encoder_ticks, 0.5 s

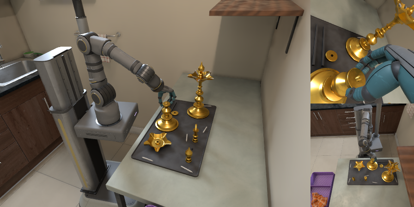R joints 22 -12 5 127 41 52 -80, 394 -2 141, -1 1 -100, 77 64 -1, 37, tips 12 12 104, 20 61 105, 5 62 105. Torso joints 465. Base. Camera 543 -799 660, -21 81 -54, 98 21 -6
2298,1913,2100,3490,2520,2637,1143,37,12,12,104,20,61,105,5,62,105,465,0,0,2048

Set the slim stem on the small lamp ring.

2299,1912,2100,3487,2518,2640,1147,45,12,10,104,20,68,105,5,68,105,465,0,0,2048
